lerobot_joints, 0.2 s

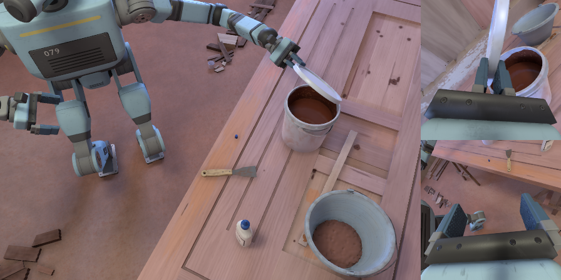R joints 56 23 -28 119 -93 83 0, 498 -63 1204, 9 87 -49, 98 -17 -12, 94. L joints -27 55 46 109 -134 23 -30, 496 749 1113, 97 25 0, 17 -67 -72, 14. Torso joints 264. Camera 1245 200 2025, -52 15 -84, 32 95 -3
{"right_j1.pos": 55.6, "right_j2.pos": 22.9, "right_j3.pos": -28.4, "right_j4.pos": 118.8, "right_j5.pos": -92.8, "right_j6.pos": 82.8, "right_j7.pos": -0.3, "right_grip.pos": 100, "left_j1.pos": -26.5, "left_j2.pos": 55.1, "left_j3.pos": 46.4, "left_j4.pos": 109.1, "left_j5.pos": -133.9, "left_j6.pos": 23.2, "left_j7.pos": -30.1, "left_grip.pos": 15, "t1.pos": 264.2}

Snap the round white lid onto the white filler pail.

{"right_j1.pos": 55.5, "right_j2.pos": 22.9, "right_j3.pos": -28.4, "right_j4.pos": 118.8, "right_j5.pos": -92.8, "right_j6.pos": 82.8, "right_j7.pos": -0.3, "right_grip.pos": 100, "left_j1.pos": -29.9, "left_j2.pos": 56.3, "left_j3.pos": 45.1, "left_j4.pos": 108.2, "left_j5.pos": -139.1, "left_j6.pos": 19.4, "left_j7.pos": -36.8, "left_grip.pos": 0, "t1.pos": 264.5}
